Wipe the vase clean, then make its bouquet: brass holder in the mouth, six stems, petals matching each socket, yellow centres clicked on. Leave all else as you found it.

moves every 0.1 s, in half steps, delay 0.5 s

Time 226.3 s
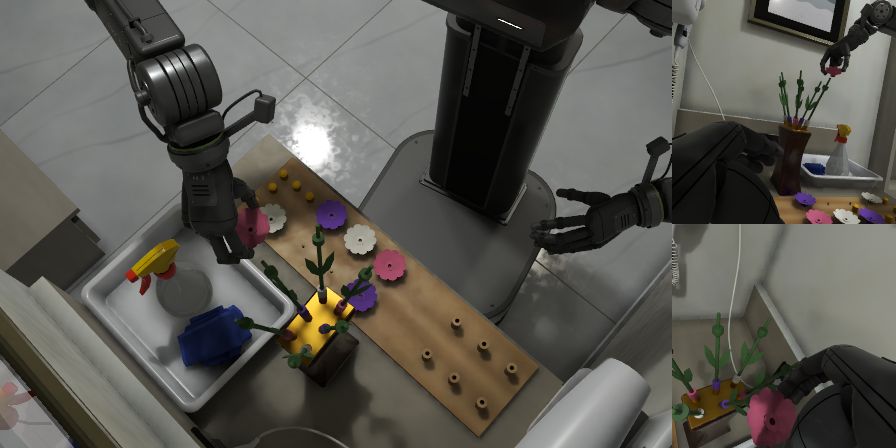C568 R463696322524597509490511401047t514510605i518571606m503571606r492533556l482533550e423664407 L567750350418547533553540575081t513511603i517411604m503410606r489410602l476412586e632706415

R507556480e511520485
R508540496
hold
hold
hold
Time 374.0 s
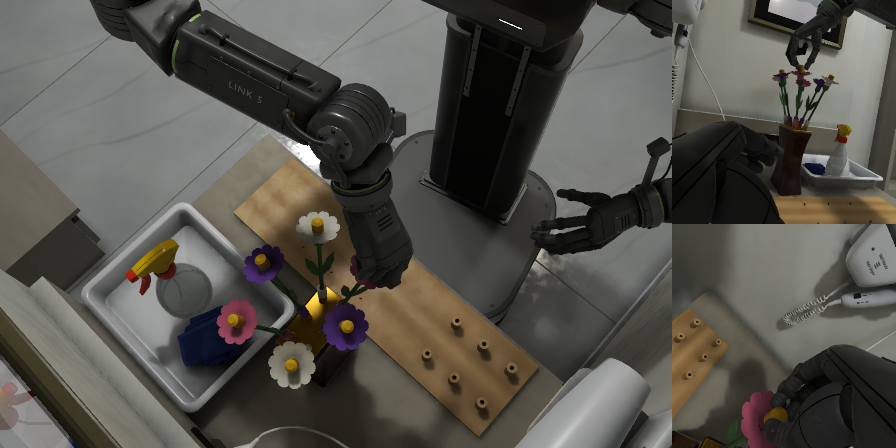C568 R502707318473596495560513421007t514533603i518554604m503552602r492534555l482533550e438655380 L567750350418547533553540575081t513511603i517411604m503410606r489410602l476412586e632706415

Rt500499500i500501500m500501500 L466504494472508492500
R500498504t500499500i500501500m500501500 L455504490463510488500
R504486504t500498500i500502500m500502500 L449506491457510486500e487520487
R508474506t500498500i500503500m500503500 L445506489455510486500e491520484
R512462505t500497500i500503500m500503500 L445506489453512486500e497518478
R514462507t500492500i500503500m501503501 L445508491453512486500e495520478
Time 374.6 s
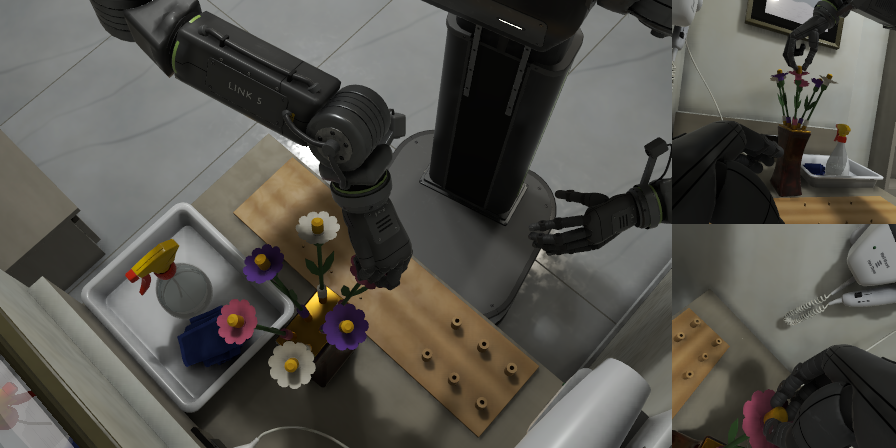C568 R502707317473596495560513421009t514532603i519554604m503553603r492534555l482533550e438655380 L565750350419549532554543572081t513511603i517411604m503410606r489410602l476412586e631707414

R510472505t499492501i501502501m502502502 L445508491453512486500e491522480
Rt499493501i501501501m502502502 L445508491453512486500
Rt499495501 L445508489453512486500
L443508489453512486500
L443508491453512486500
